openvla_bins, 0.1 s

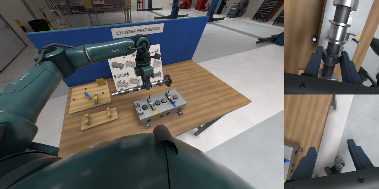R 472 -24 260, 20 44 88, 76 50 -42, 58. L 22 -48 513, 13 74 66, 36 58 -73, 32. Base. Head 10 49. Camera 568, 0 -66 -75

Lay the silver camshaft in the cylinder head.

128 128 128 128 128 128 136 146 129 128 117 131 126 0 128 128 128 128 128
